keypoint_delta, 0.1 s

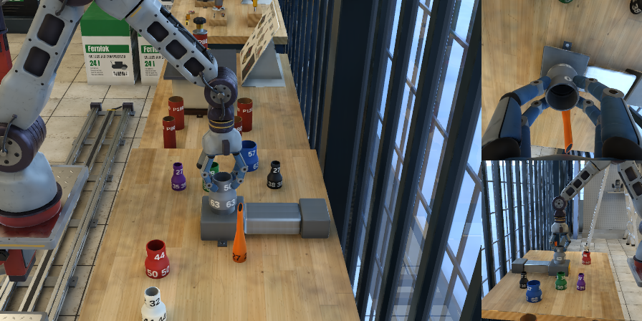R -36 754 1186, 1 100 0, 97 -1 26, 32, tips 18 -23 147, 18 25 146, -18 25 146, -18 -23 146. Camera 896, 1 50 86, 100 -1 0

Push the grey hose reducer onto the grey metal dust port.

R500510500515500504485500496t500509497i500488497m500488496r500511497
